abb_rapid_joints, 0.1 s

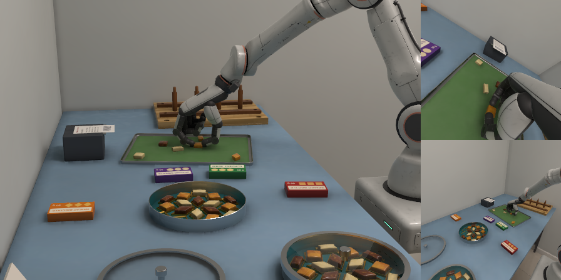R joints 43 22 105 32 30 -66, 574 -368 7, -1 1 -100, 96 -28 -1, 8, tips 24 44 155, 25 85 158, 9 62 106, -14 57 94, -30 55 85. Torso joints 377. Base. Camera 777 1225 526, -14 -94 -30, -99 15 0
MoveAbsJ [42.9,21.7,104.8,32.2,29.6,-66.4], vmax, fine, tool0;
g_MoveTo 8.1;
Set_thumb [24.3,44.0,155.4];
Set_index [25.4,85.1,157.5];
Set_middle [9.0,61.7,105.6];
Set_ring [-14.1,57.1,93.6];
Set_little [-30.4,55.1,84.7];
Set_torso [377.5];
Set_base [0.0,0.0,0.0];

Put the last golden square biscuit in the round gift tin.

MoveAbsJ [42.9,21.2,104.7,31.2,30.1,-65.5], vmax, fine, tool0;
g_MoveTo 0.0;
Set_thumb [25.2,46.3,153.4];
Set_index [26.4,81.1,155.6];
Set_middle [9.0,60.6,100.6];
Set_ring [-14.2,57.1,89.6];
Set_little [-29.4,56.1,80.7];
Set_base [-0.1,0.2,0.0];
